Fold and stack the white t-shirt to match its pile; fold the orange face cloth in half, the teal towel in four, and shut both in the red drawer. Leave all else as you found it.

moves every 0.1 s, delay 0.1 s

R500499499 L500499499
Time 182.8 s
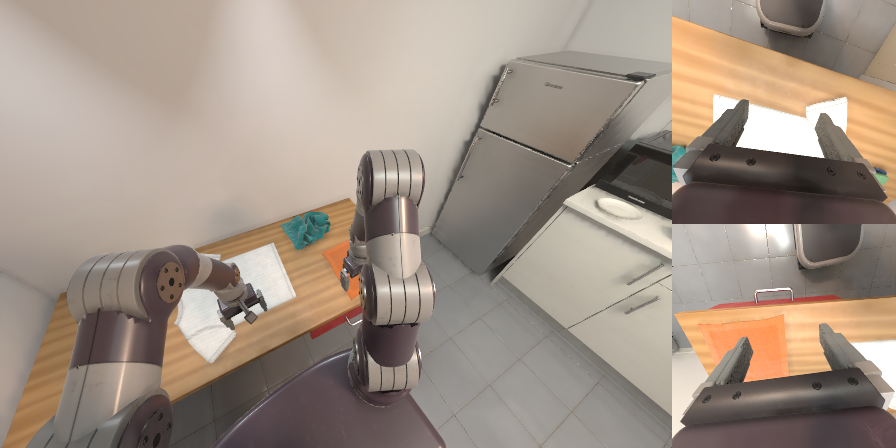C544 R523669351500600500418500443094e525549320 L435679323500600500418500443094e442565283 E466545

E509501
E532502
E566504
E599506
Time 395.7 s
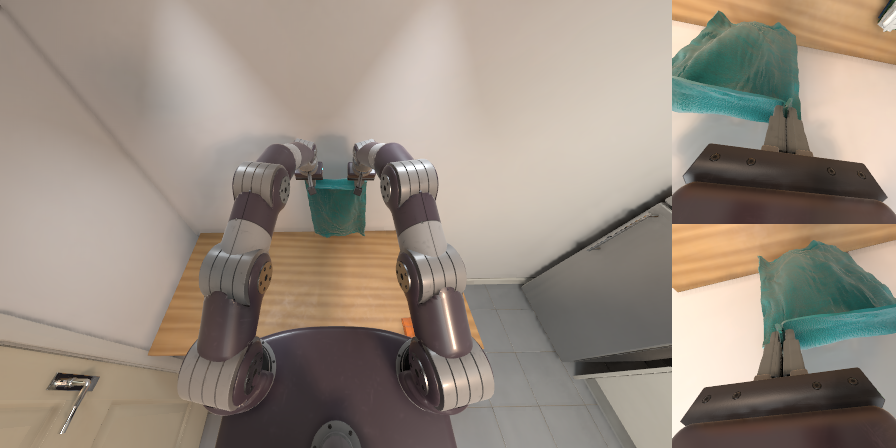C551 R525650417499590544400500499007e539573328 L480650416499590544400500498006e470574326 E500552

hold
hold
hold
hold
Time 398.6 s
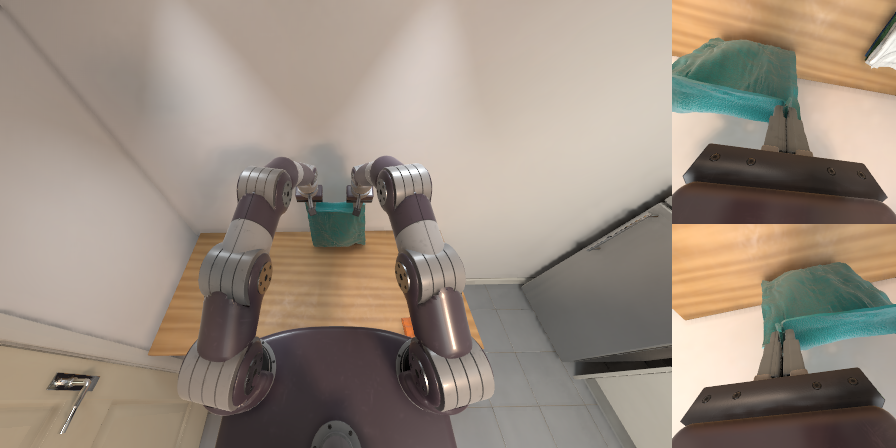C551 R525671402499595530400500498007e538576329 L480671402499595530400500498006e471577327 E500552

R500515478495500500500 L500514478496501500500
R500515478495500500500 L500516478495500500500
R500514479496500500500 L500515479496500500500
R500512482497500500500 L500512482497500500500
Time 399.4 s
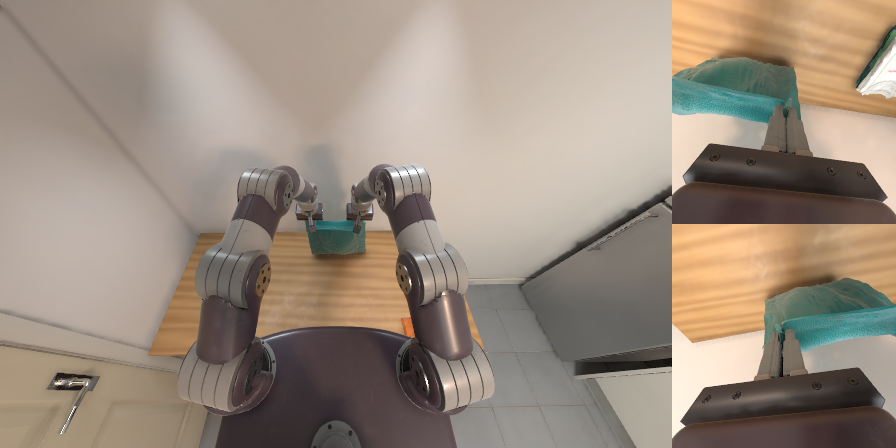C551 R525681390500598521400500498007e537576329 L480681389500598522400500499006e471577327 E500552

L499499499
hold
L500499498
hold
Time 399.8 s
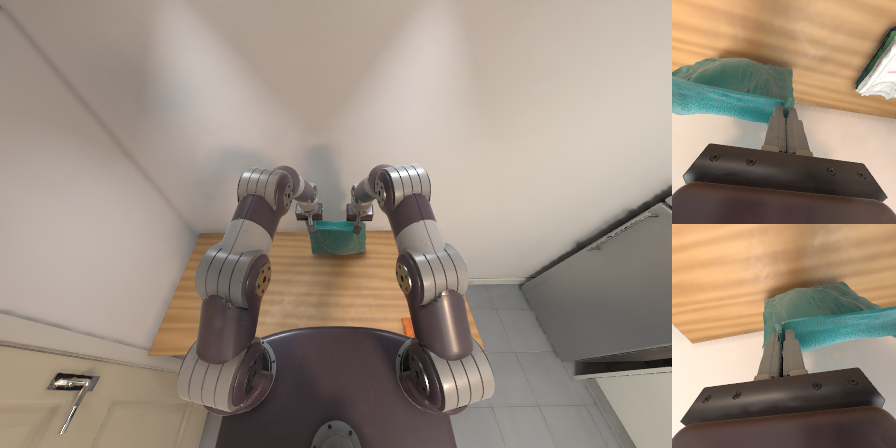C551 R525681389500598521400500498007e537576329 L480681389500598521400500499006e471577326 E500552

hold
hold
hold
hold
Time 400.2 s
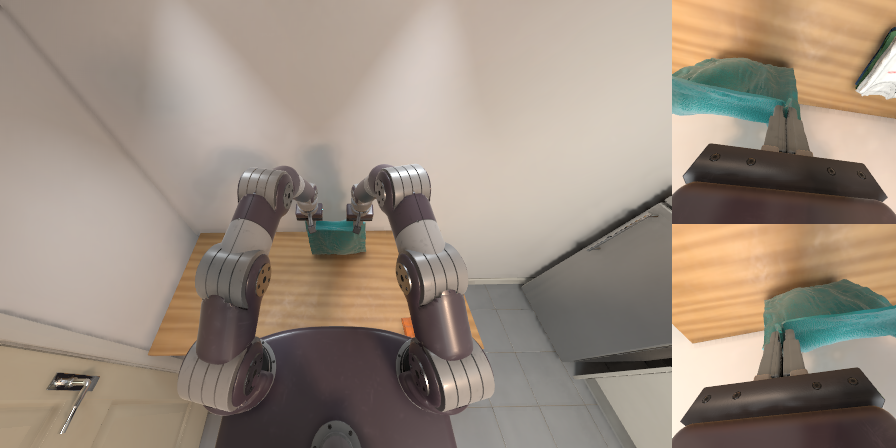C551 R525681389500598521400500498007e537576329 L480681389500598521400500499006e471577326 E500552

hold
hold
hold
hold
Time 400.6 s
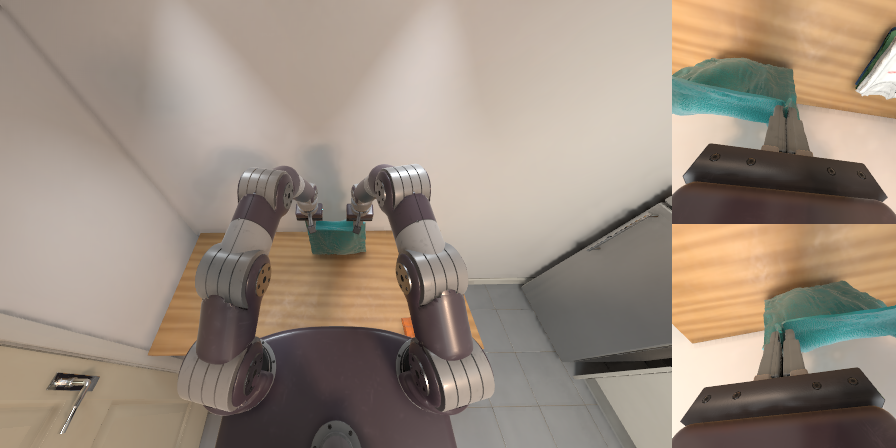C551 R525681389500598521400500498007e537576329 L480681389500598521400500499006e471577326 E500552

hold
hold
hold
hold
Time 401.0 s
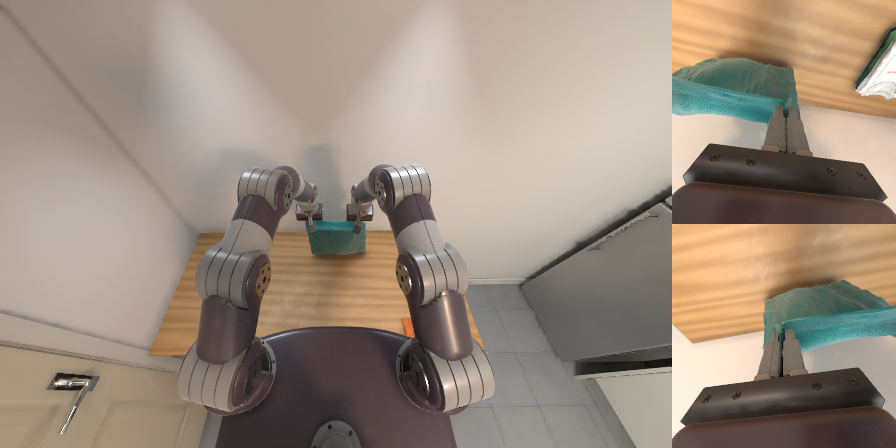C551 R525681389500598521400500498007e537576329 L480681389500598521400500499006e471577326 E500552

hold
R500500498 L500500498
R500505492497499500500 L500505492497500500500
R500512485495499500500 L500512485494500500500
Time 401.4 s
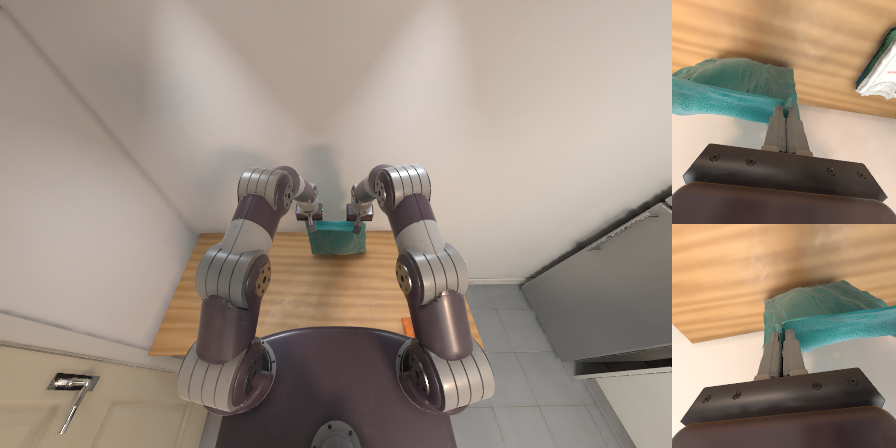C551 R525682389500598520400500498007e537577329 L480682388500598521400500499006e471578327 E500552

R501519478493500500500 L500519478493500500500
R501524473493500500500 L500524473493500500500
R500526470493500500500 L500526470493500499500
R500526470493500500500 L500526470493500500500
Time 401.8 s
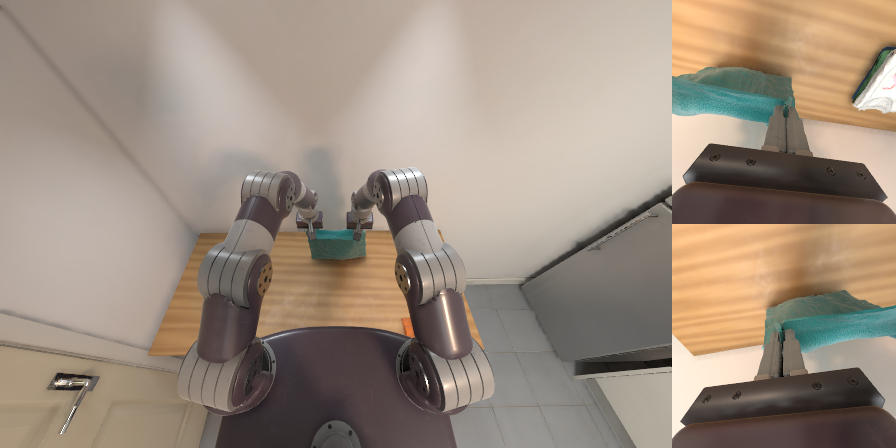C551 R526691380500599511400500498007e536580330 L480691379500599511400500498006e472582328 E500552

R500527470493500500500 L500527470492500500500
R500527471494500500500 L500527470493500500500
R501527470496500500500 L500527470496500500500
R501527471498500500500 L500526471
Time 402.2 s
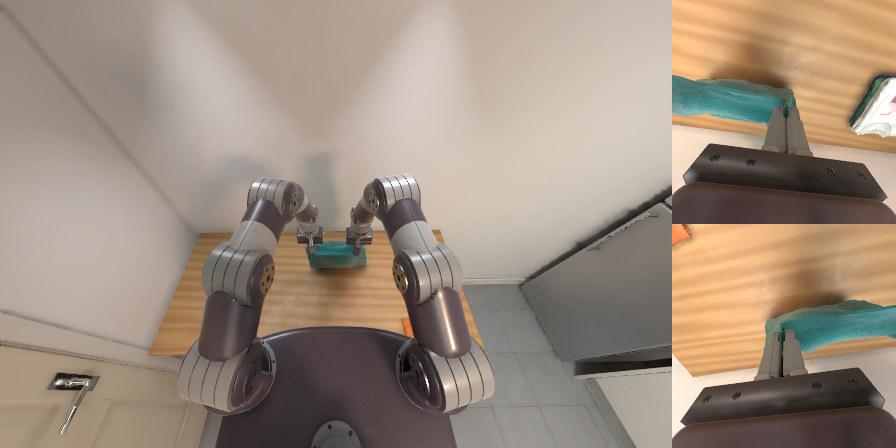C551 R526703368500600501400500498007e534586332 L480703367500600500400500498006e473587329 E500552

R500527470 L500527470
R500527470 L500527470
R500526471 L499527470
R500526471 L499527471
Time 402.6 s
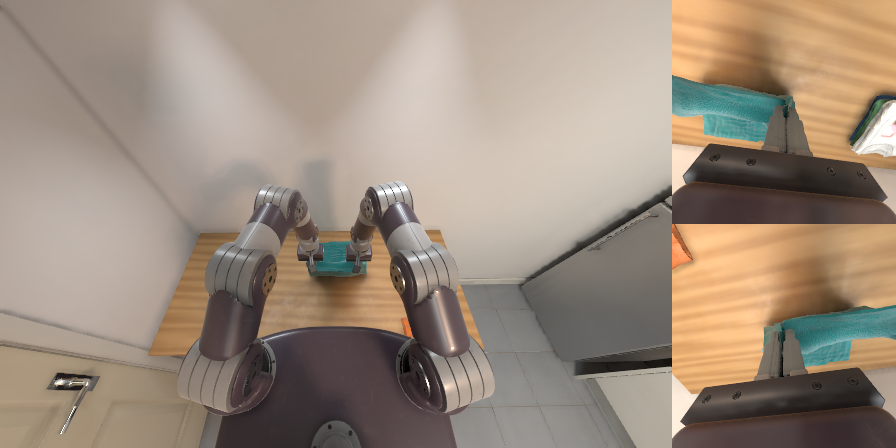C551 R526716355500600500400500498007e532593332 L480716354500600500400500498006e475594330 E500552

R501527471 L500527471
R501528470 L500527470
R500527471 L500526471
R500527471e492524503 L500527471
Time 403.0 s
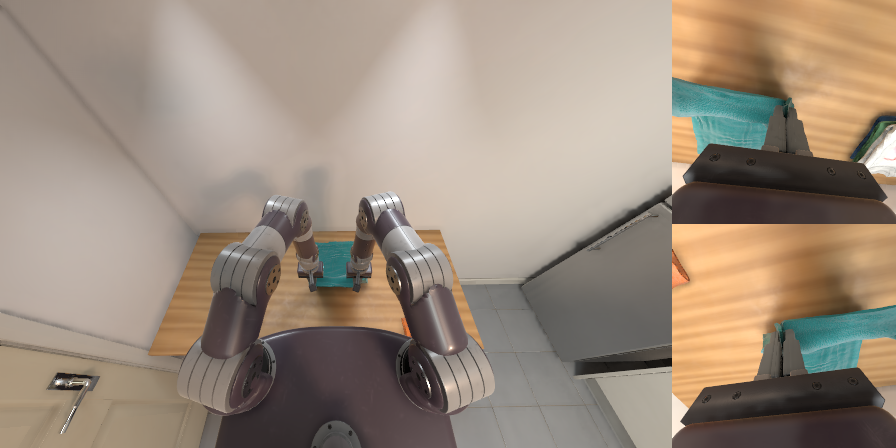C551 R526727344500600500400500498007e529602332 L481727343500600500400500498006e477602329 E500552

R501527471e491526503 L500527471
R501527471 L500527471
R501527471 L500527471
R500527471 L500527471
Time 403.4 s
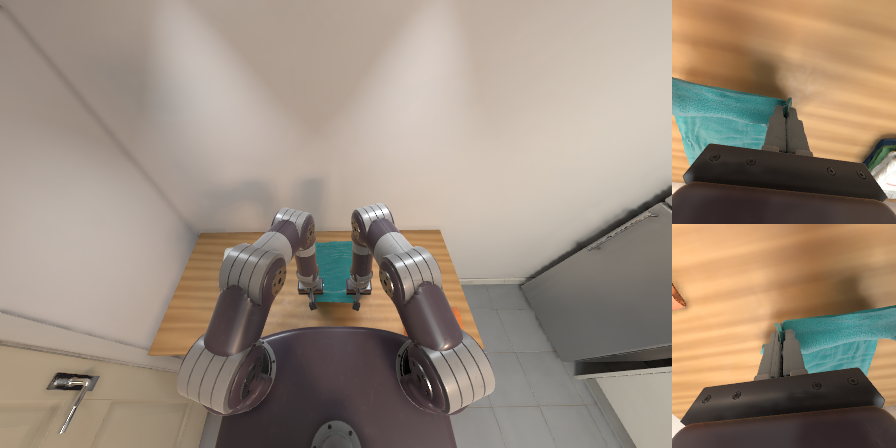C551 R527738332500600500400500498007e526613332 L481738332500600500400500498006e480613328 E500552

R500528472 L499528471
R501529473 L499529473e485532438
R501530475 L500530474
R501530476e498519493 L499532471e484536437
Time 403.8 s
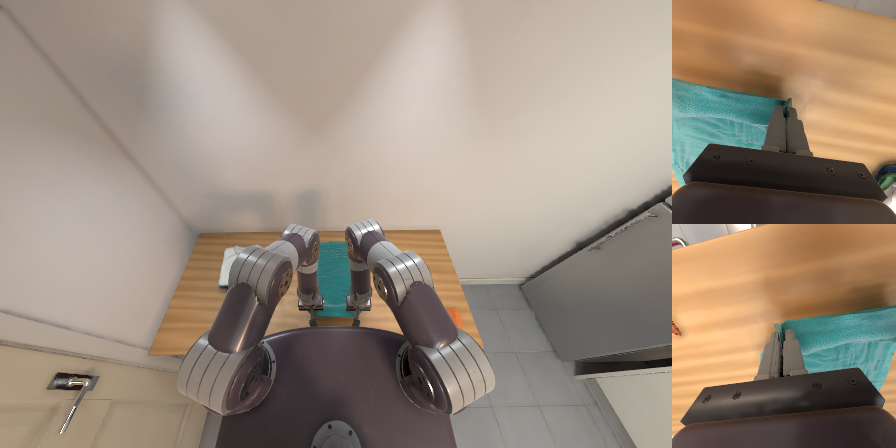C551 R527754320500600500400500498007e523628328 L481753320500600500400500498006e480626315 E500552

R500525480 L498528473
R500519485 L499519484
R500510493 L500510492e498511492
L500504497e497505493
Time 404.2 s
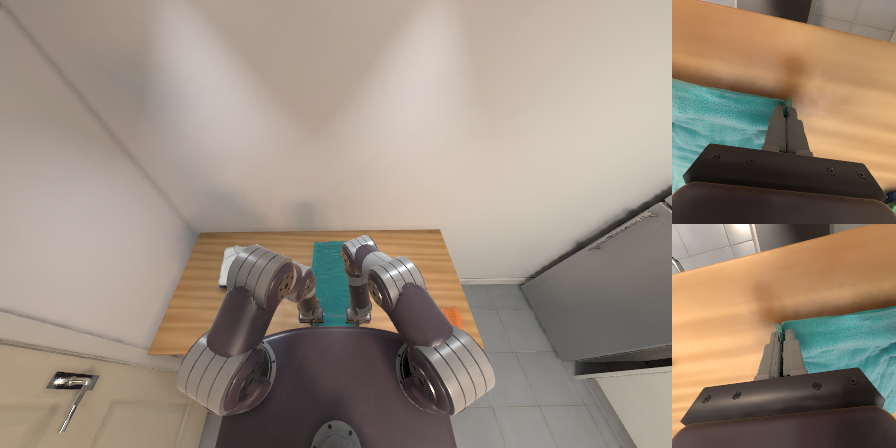C551 R527761314500600500400500498007e521635326 L481761314500600500400500498006e478634305 E500552

R500499499 Le498501497
hold
Le504499511
R500500500 L501501499
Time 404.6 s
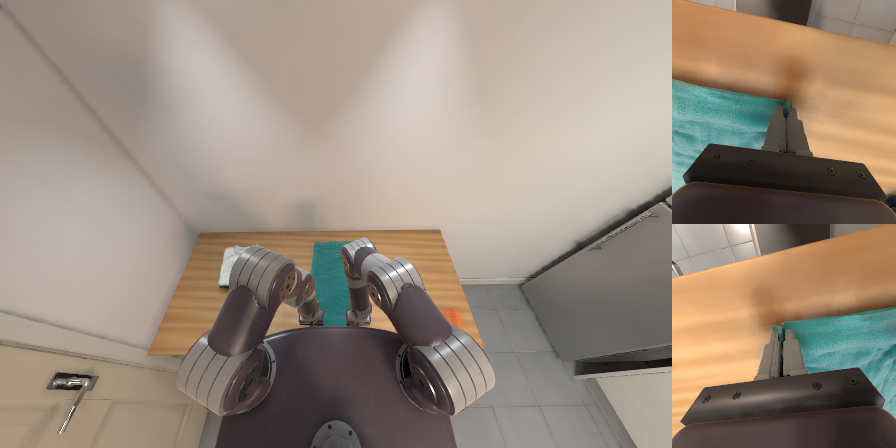C551 R527761314500600500400500498007e521635325 L481761313500600500400500498006e478634306 E500552

R499502500 L502502499499500500500
R498503500 L503503500
R498503499 L503503499
hold
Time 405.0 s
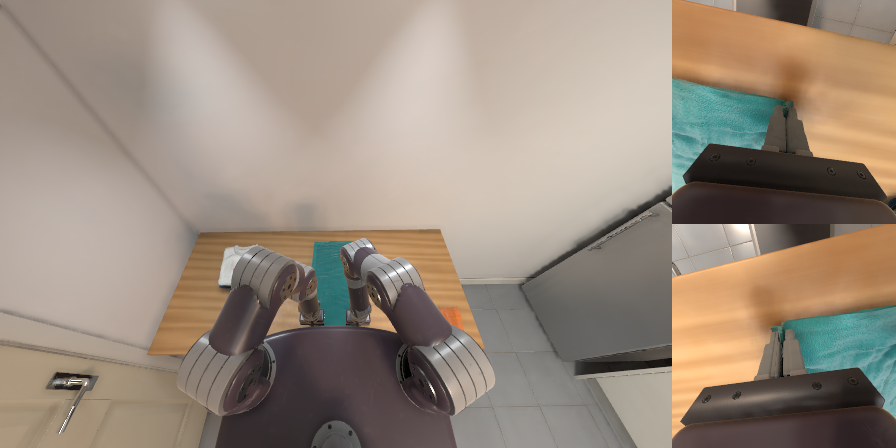C551 R526762314500600500400500498007e520636325 L482762313500600499400500498006e480635307 E500552

hold
hold
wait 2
R500500499
R500501499 L500501499
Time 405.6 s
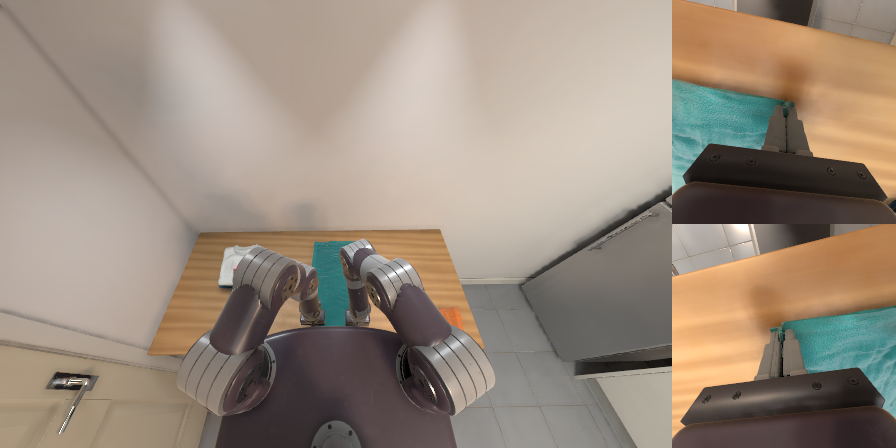C551 R526762314500600500400500498007e520636325 L482762313500600499400500498006e480635308 E500552

hold
R500501499 L500500500
R501501500500500500507 L499500499500500500510
R503500500 L496500499500500500508
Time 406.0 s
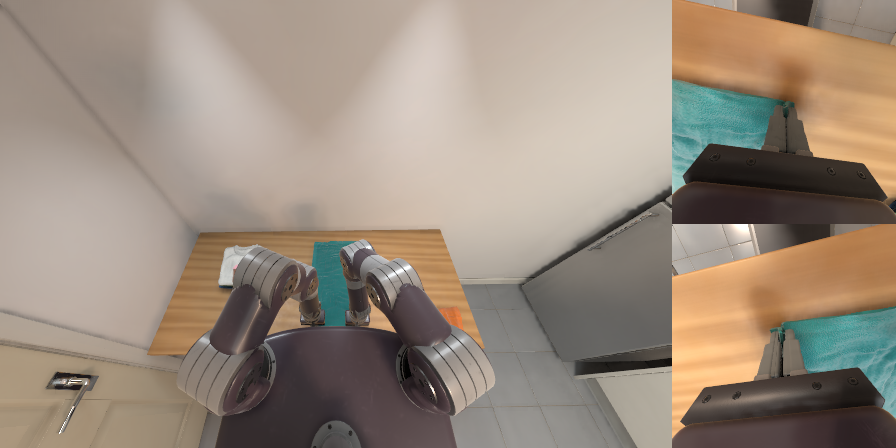C551 R526763314500600500400500498014e521637325 L482762313500600499400500498008e480635308 E500552

R504500499500500500507 L495500499500500500513
R505500499 L495499500
R505500499500500500507 L495499500500500500507
R505499499 L495499499
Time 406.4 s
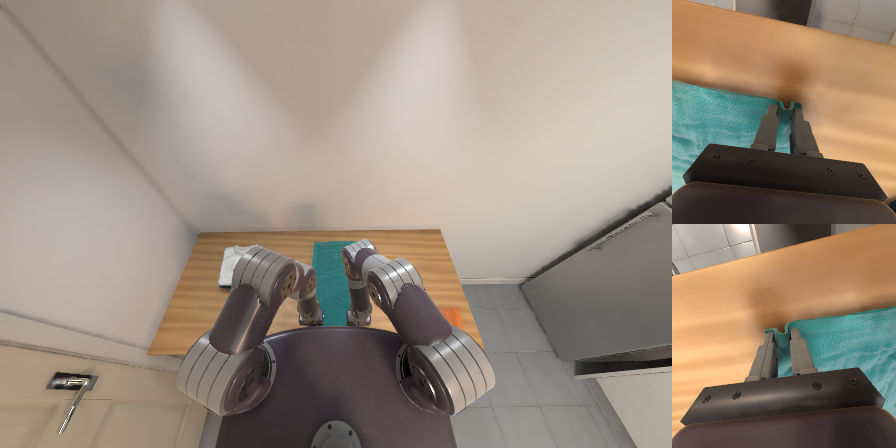C551 R528763314500600500400500498028e523637325 L480762313500600499400500498028e478635308 E500552

R505500499500500499508 L495500499500500500508
R505500499 L495500499
R505500499501500500507 L495499499501500500507
R505500499 L495499499
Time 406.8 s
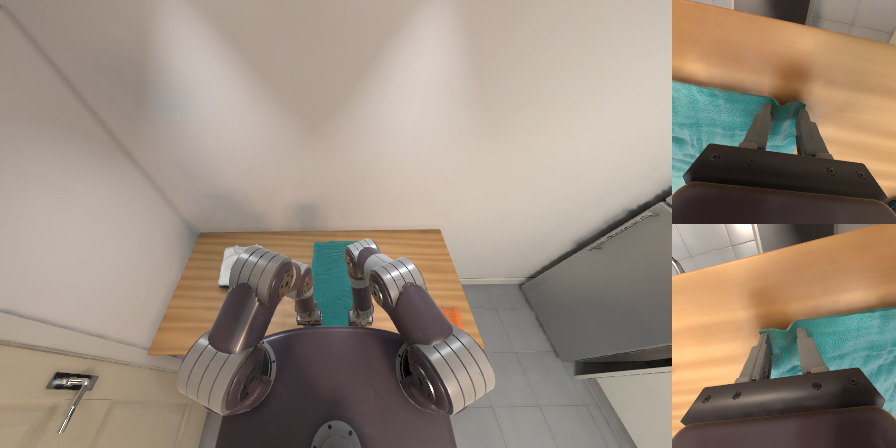C551 R530763314500600500400500498044e524637326 L478762313501600499400501498044e476635308 E500552

R505500499500500500507 L495499500500500500507
R506499499 L495499499
R505499499500500500507 L496499499500500500508
R505500499 L496499500
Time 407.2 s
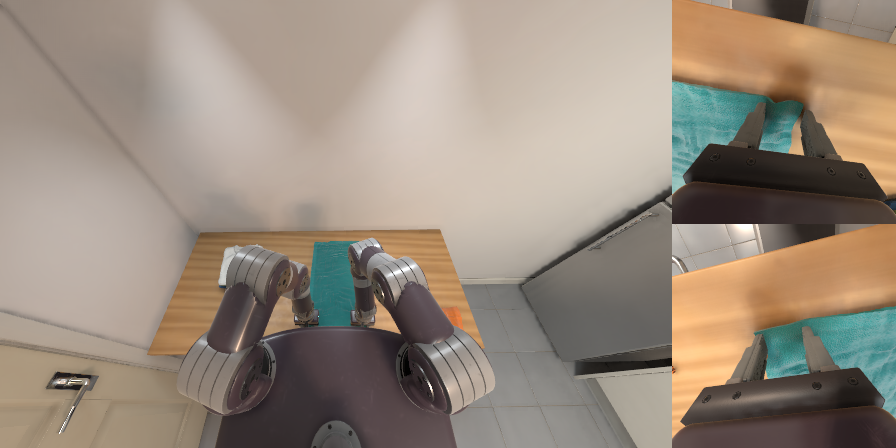C551 R532763314500600500400500498058e527637327 L476762313501600499400501498059e474635309 E500552

R504500499 L496499500
hold
hold
hold
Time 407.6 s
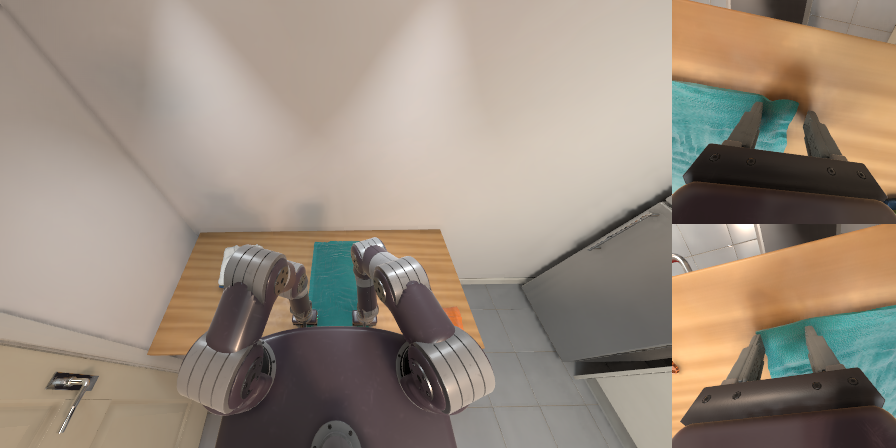C551 R533763314500600500400500498057e528637327 L475762313501600500400501498058e473635309 E500552

R500488499 L500489499
R500478500e499489504 L500478500500501501500e502478505
R501474505500495500500 L499474504500505501500
R502477510500490500500 L498477510500509500500
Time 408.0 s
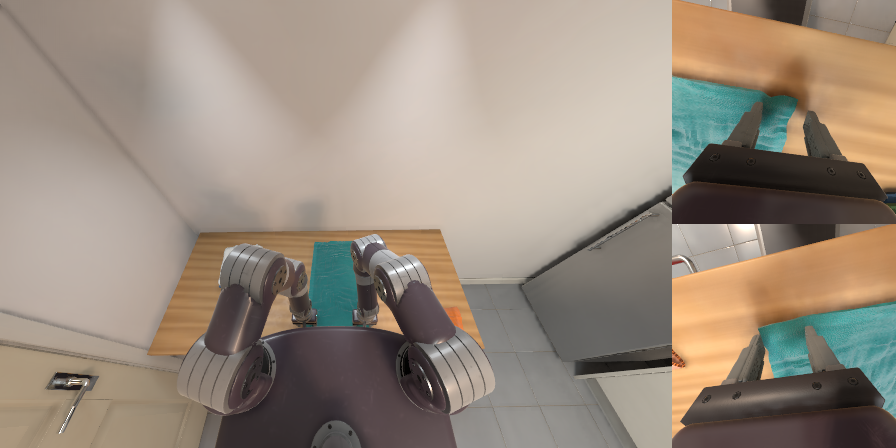C551 R533758314500600500400500497057e528632329 L475757313500600500400500500058e473629310 E500552

R503484513500487500500 L497485513500513500500e497486516
R503491515500484500500 L497492514500516500500e498492519
R503495515500483500500 L497496514500518500500e497496516
R504496515500483500503 L497496515500518500500e496497513
